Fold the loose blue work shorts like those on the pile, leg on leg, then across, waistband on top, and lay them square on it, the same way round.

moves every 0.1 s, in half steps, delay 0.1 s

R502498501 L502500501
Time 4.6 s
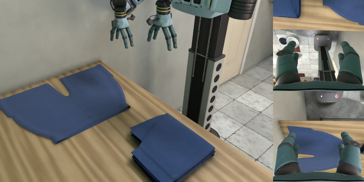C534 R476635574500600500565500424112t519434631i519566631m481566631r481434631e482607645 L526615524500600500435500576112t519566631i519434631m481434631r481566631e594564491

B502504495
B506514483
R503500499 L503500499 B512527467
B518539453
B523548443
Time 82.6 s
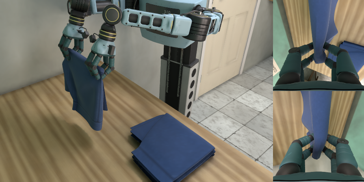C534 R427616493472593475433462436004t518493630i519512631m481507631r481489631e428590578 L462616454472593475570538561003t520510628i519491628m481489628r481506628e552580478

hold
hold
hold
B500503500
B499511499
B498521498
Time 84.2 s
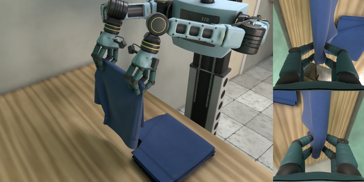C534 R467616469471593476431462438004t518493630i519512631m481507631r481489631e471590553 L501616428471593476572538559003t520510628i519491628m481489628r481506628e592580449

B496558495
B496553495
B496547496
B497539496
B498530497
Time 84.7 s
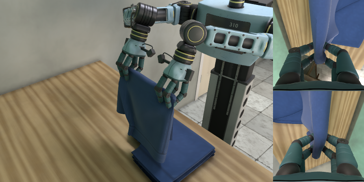C534 R491616452470593477430462440004t518493630i519512631m481507631r481489631e496590538 L523616411470593477573538557003t520510628i519491628m481489628r481506628e614580431

B499521498
B499511499
hold
hold
hold
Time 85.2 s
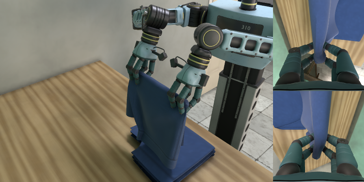C534 R498616447470593477429462440004t518493630i519512631m481507631r481489631e504590533 L530616406470593477573538557003t520510628i519491628m481489628r481506628e621580425

hold
hold
hold
hold
hold
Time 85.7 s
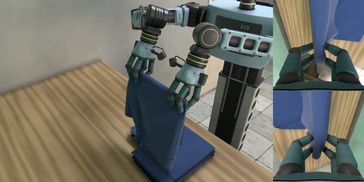C534 R498616448470593477429462440004t518493630i519512631m481507631r481489631e504590533 L530616406470593477573538557003t520510628i519491628m481489628r481506628e622580425

hold
hold
hold
hold
hold
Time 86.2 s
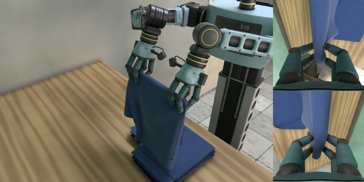C534 R497616448470593477429462440004t518493630i519512631m481507631r481489631e504590533 L530616406470593477573538557003t520510628i519491628m481489628r481506628e622580425

hold
hold
hold
hold
hold
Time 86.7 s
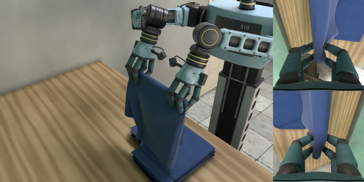C534 R497616448470593477429462440004t518493630i519512631m481507631r481489631e504590533 L530616406470593477573538557003t520510628i519491628m481489628r481506628e622580425

hold
hold
hold
R498498495 L498498495499500502500
R493498488498502504500 L493500488498500504500
